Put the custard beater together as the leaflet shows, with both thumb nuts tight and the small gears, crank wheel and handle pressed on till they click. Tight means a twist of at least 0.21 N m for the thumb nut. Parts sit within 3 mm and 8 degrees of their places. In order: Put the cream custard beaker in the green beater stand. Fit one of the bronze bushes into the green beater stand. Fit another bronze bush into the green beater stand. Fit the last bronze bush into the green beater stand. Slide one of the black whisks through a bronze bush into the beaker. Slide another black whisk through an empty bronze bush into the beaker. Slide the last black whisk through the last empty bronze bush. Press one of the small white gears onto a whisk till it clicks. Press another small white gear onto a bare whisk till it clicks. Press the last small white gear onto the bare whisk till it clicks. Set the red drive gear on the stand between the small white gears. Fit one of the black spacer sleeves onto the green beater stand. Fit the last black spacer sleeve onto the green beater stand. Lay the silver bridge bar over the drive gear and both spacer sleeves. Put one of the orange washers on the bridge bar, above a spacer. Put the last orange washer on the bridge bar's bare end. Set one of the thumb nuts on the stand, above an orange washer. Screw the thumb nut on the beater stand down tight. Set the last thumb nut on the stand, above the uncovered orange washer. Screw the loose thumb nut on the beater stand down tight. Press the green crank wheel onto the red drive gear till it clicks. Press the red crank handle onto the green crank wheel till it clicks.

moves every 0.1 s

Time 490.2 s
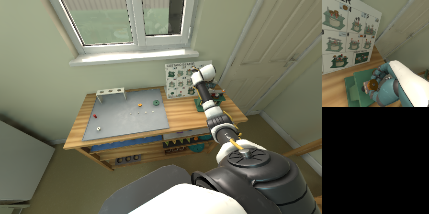C549 R577628408500600500571500570019t513530624i524566625m506563625r490543556l478542551e560603313 E475548

R499498499500505500500
R499498499500506500500t510528489
R499498499500506500500
R498498499500506500500
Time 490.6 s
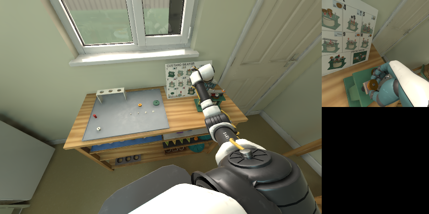C549 R577628408500600500576500565019t513530624i524566625m506563625r490543556l478542551e558603314 E475548

R498498499500506500500
R499498499500507500500t511528489
R499498499500510500500
R498498499500514500500
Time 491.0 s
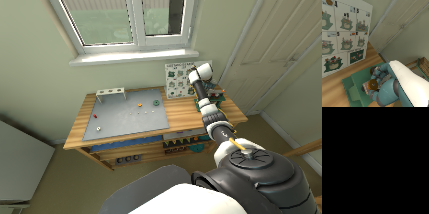C549 R577628408500600500583500555019t513530624i524566625m506563625r490543556l478542551e555602315 E475548

R498498499500517500500
R498498499500517500500t512528489
R498498499500513500500
R499498500500508500500
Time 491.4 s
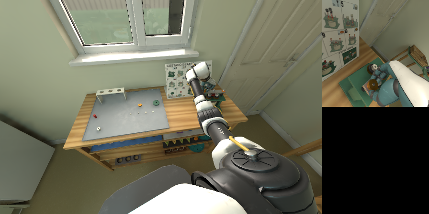C549 R577628408500600500593500538019t513530624i525566625m506563625r490543556l478542551e549599319 E475548

R499498499500506500500
R499498499500506500500t514529488i497485495
R499498500500507500500
R498498500500507500500
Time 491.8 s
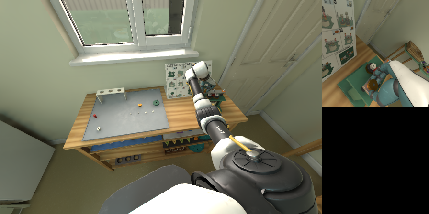C549 R577628408500600499595500530019t512530624i525566625m506563625r490543556l478542551e547597321 E475548

R498498500500510500500
R498498500501515500500
R498498500501517500500
R498498500500517500500t516529488i496485495
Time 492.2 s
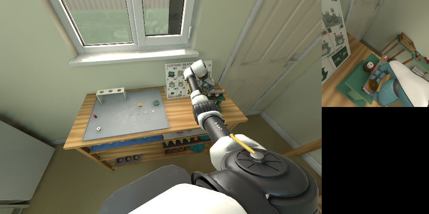C549 R576628408500600500599500512019t511530624i525566625m506563625r490543556l478542551e543593325 E475548

R499498500500511500500
R499498499
hold
hold
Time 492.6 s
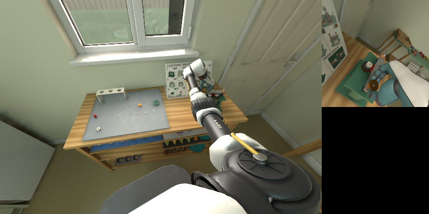C549 R576628408500600500600500506021t518529624i523566625m506564626r490543556l478542551e541589327 E475548

Rt509529488i498485495
Rt505515495i499492498m499492497
Rt499500500i500499500m499500500
Rt500498500i500502500m500502500
Rt501496500i500504500m501504500
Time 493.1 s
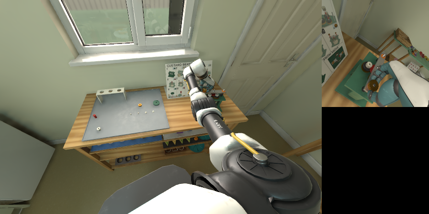C549 R576628408500600500600500505025t517527624i523568625m506566626r490543556l478542551e541589326 E475548

Rt501490500i500510500m501510500r500499502l500499501
Rt499491500i500510500m500511499r500497503l501497503
Rt498495500i500505500m500506499r500498506l500499504
Ri500499500r500499504l500499503
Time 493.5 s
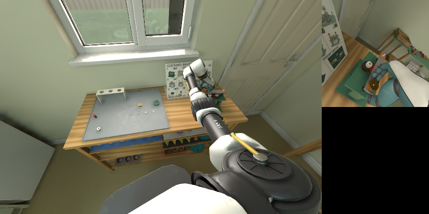C549 R576628408500600500600500505043t516518624i523577625m506576625r490540560l478540554e541589327 E475548

Ri500497500m500499500r500500503l501500506
Rt499501500m500499500r500500502
R500497499500496500500r500500502
R500497499500489500500m500499500r500500502
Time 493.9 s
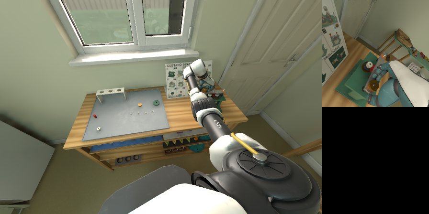C549 R576628409500600500600500509040t515519624i523574625m506575625r490540563l479539559e541589326 E475548

R500497499500483500500r500500502
R500498498500481500500r500500502
R500498498500481500500
R500498498500482500500r500500501
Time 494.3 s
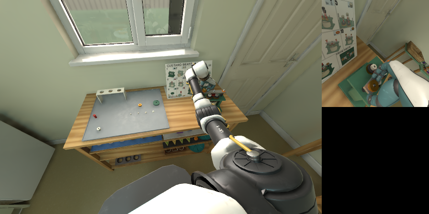C549 R577628409500600499594500535040t515519624i523574625m506574625r490540566l479540559e547597321 E475548

R499498498500482500500
R499498498500482500500
R500497498501482500500
R500497498501482500500
